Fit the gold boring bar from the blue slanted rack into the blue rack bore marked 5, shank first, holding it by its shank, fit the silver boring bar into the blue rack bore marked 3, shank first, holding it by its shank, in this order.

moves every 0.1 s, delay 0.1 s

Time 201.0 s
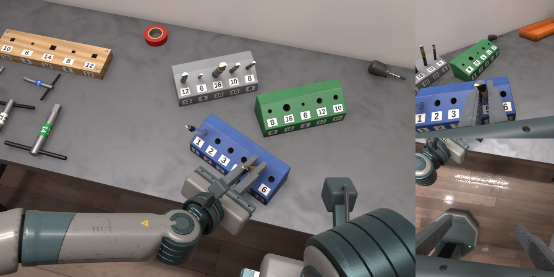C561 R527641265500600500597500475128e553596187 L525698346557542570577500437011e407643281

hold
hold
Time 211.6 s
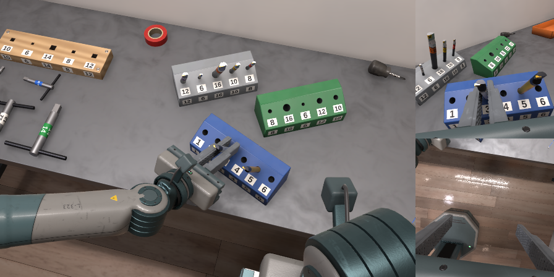C561 R527641265500600500597500475128e553596186 L512699358558542570577500436019e396643284

hold
hold
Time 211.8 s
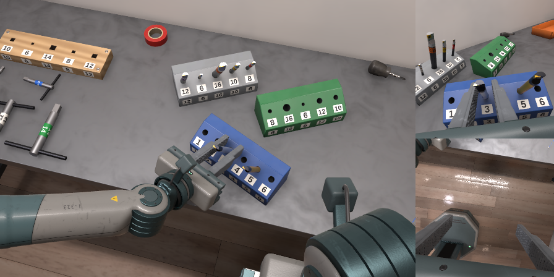C561 R527641265500600500597500475128e553596186 L512699358558542570577499436028e396644285

L498498498
L496496496
L490492489
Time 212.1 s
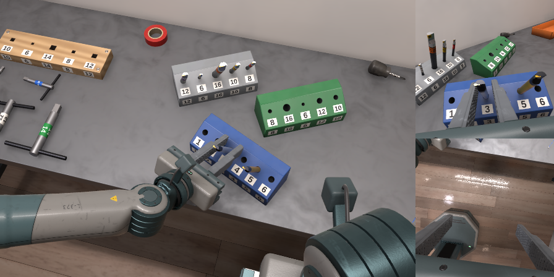C561 R527641265500600500597500475128e553596187 L512699358558542570577499436028e396644285

L483488482
L475482471e474479498
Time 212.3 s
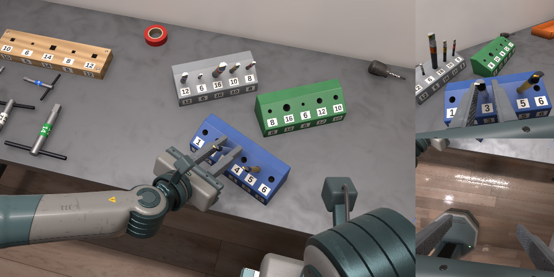C561 R527641265500600500597500475128e553596187 L511698357558542570577499436028e394643285

L469477464
L466473459
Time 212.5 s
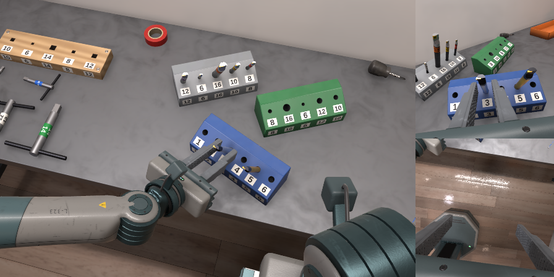C561 R527641265500600500597500475128e553596187 L507696352558542570577499437028e390640285

L465474459e464473492
L469477463e469475491
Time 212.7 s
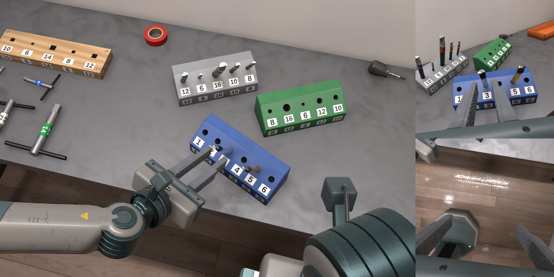C561 R527641265500600500597500475128e553596187 L502691346558542570577499437028e383635284

L474481469
L481486478
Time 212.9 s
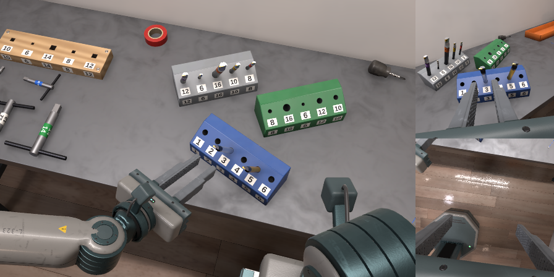C561 R527641265500600500597500475128e553596187 L496687339558541570577499437028e377630282

L487491485
L492495492
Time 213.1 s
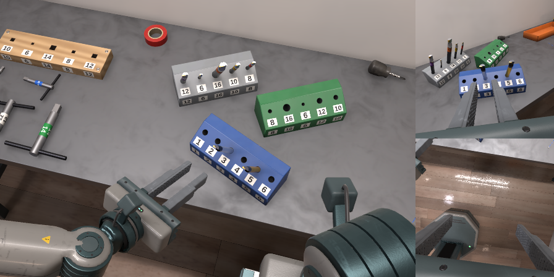C561 R527641265500600500597500475128e553596187 L493685334558542570577499436028e374627281

hold
hold
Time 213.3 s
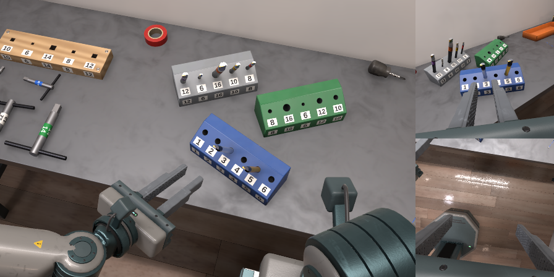C561 R527641265500600500597500475128e553596187 L491684333558542570577499436028e372627280

hold
hold
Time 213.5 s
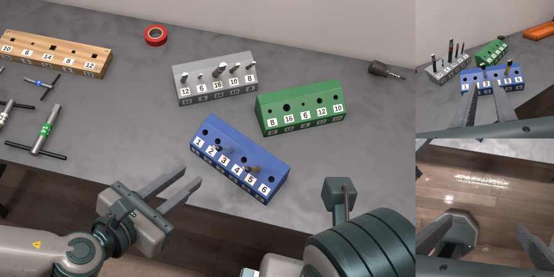C561 R527641265500600500597500475128e553596187 L491684333558542570577499437028e372626280

hold
hold
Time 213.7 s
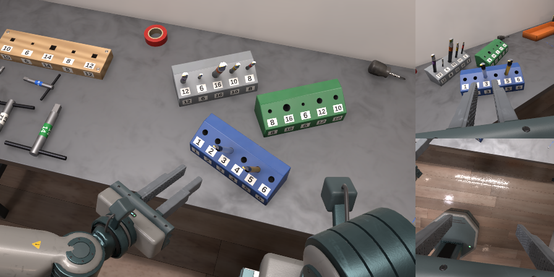C561 R527641265500600500597500475128e553596187 L491684333558542570577499437028e372626280

hold
hold
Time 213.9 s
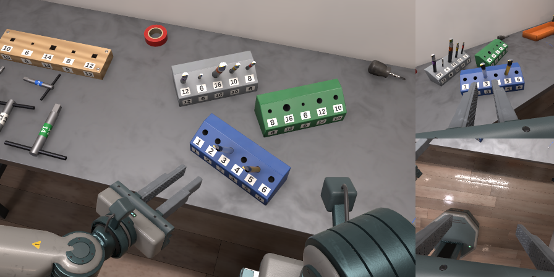C561 R527641265500600500597500475128e553596187 L491684333558542570577499437028e372626280

hold
hold
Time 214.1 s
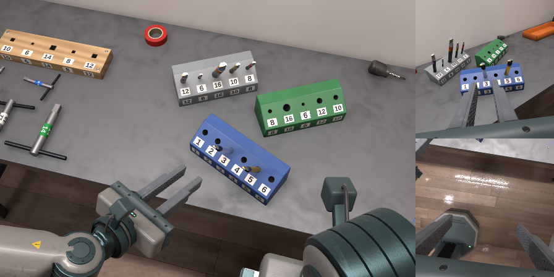C561 R527641265500600500597500475128e553596187 L491684333558542570577499437028e372626280

done
